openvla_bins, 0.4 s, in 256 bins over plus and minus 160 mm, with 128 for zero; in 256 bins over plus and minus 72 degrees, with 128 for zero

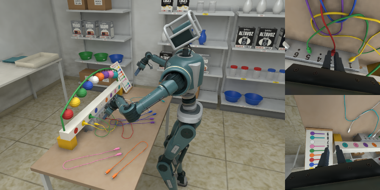R -61 -198 1875, -56 75 34, 7 46 -89, 22. L -281 165 1499, -55 64 53, -29 44 -85, 11. Base. Camera 890, -1 -89 -46

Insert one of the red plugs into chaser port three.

128 128 128 128 128 128 51 116 128 132 129 127 132 0 128 128 128
